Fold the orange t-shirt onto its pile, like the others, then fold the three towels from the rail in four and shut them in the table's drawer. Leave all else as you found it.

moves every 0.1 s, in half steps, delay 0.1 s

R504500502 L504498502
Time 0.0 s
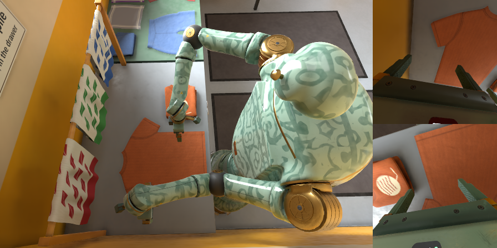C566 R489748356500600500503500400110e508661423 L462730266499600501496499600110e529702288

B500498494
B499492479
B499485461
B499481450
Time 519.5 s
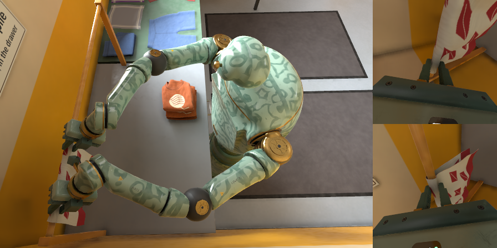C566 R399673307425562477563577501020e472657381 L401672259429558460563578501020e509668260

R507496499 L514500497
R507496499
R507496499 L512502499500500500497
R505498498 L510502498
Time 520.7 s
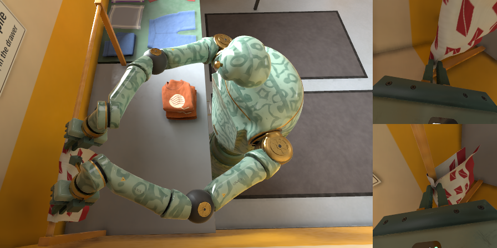C566 R401671307424561476563578501010e472656381 L404671259429558460563578501007e510668259

R503500497500500500497 L504500500
L504500500
R503502497502500501497
L504500500
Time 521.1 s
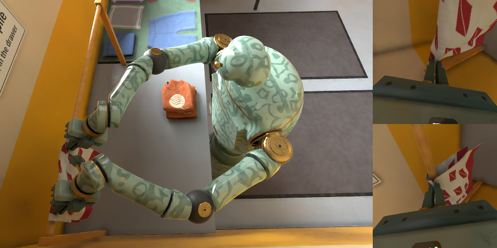C566 R401671307424561477562578501004e473656381 L404671259429559460564577501006e510668259

R504502500500500500500
R504502500500500500507
R503502499
R503502497500500500507
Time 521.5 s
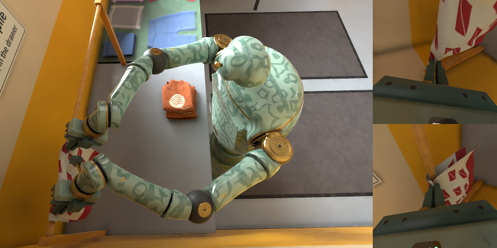C566 R401671308424561477562578501004e472656381 L404671259429559460564577501006e510668259

hold
hold
hold
R503502499501500498490
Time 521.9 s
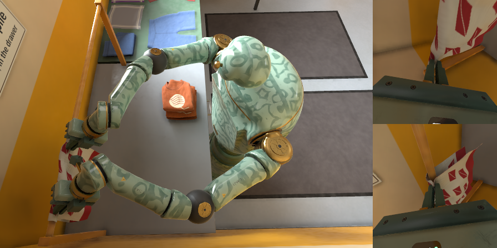C566 R401671307424561477562578501004e472656381 L404671259429559460564577501006e510668259

R503500499 L506500501501500503500
R505500498498500499500
R505500498498500499500
L507500499
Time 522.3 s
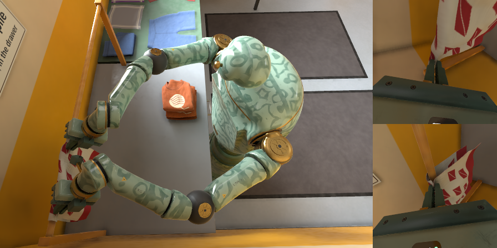C566 R401670307425562476563578501004e472656381 L404671259429558460563578501005e511668259

R507498499 L507498499
L509498500
R512492499 L512494499499500502495
R514486497 L516488498
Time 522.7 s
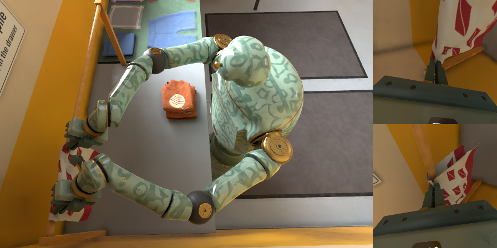C566 R401670308425562476563577501004e472655382 L405670259429558460563578501003e511668258

R516480498 L518480499
R518478499 L519478497
R518474499 L520474500
R518470499 L520472500502500501500
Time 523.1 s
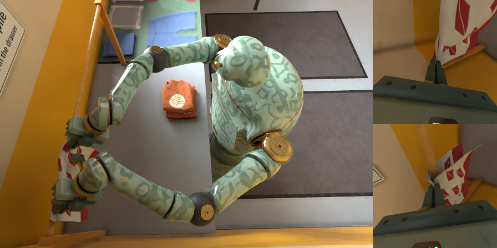C566 R404665308425562476563577501004e474653382 L407665259429557460562578501002e512666257

R516470498 L520472498
R514474497 L519476497
R510484498 L512486499
hold
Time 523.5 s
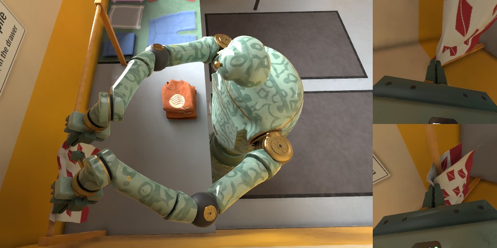C566 R407659308425562476563577501004e475650381 L410659259429558460562578501002e513663257

hold
R503502497
hold
hold
